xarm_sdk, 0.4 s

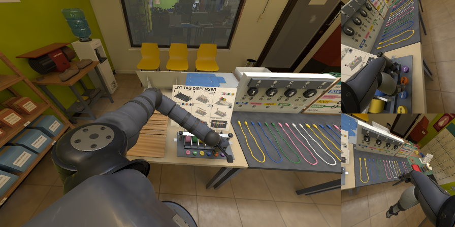R 533 -256 505, 0 0 -100, 100 0 0, 96, tips 15 -12 123, 21 106 124, 4 106 125, -13 107 122, -28 104 102. L 518 87 53, 0 0 -100, -96 29 0, 19, tips 15 -23 125, 15 -71 125, 6 -43 75, -10 -41 66, -22 -39 60. Base. Head 46 45. Camera 107 57 678, 49 50 -71, 72 -70 0
right.set_servo_cartesian([532.9, -255.9, 504.7, -179.9, 0.0, 89.9])
right.set_gripper_position(850)
right.move_thumb(15.0, -12.0, 123.1)
right.move_index(21.1, 105.7, 124.2)
right.move_middle(3.9, 106.3, 125.3)
right.move_ring(-12.5, 106.7, 121.6)
right.move_little(-28.1, 104.4, 102.2)
left.set_servo_cartesian([517.6, 86.9, 53.1, 179.8, 0.2, -106.9])
left.set_gripper_position(172)
left.move_thumb(15.1, -22.6, 124.5)
left.move_index(15.1, -70.9, 125.2)
left.move_middle(6.1, -43.2, 74.5)
left.move_ring(-9.7, -40.6, 66.2)
left.move_little(-21.6, -39.3, 59.9)
base.move(0.0, 0.0, 0.0)
head.move(45.9, 45.5)

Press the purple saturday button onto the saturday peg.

right.set_servo_cartesian([532.4, -255.4, 505.0, -179.9, 0.0, 90.0])
left.set_servo_cartesian([516.4, 87.6, 26.3, 179.8, 0.2, -106.9])
left.move_thumb(15.3, -22.6, 124.7)
left.move_index(15.6, -70.9, 125.9)
left.move_middle(6.0, -43.2, 74.5)
left.move_ring(-9.7, -40.6, 66.3)
left.move_little(-21.4, -39.3, 59.5)
head.move(45.8, 45.5)
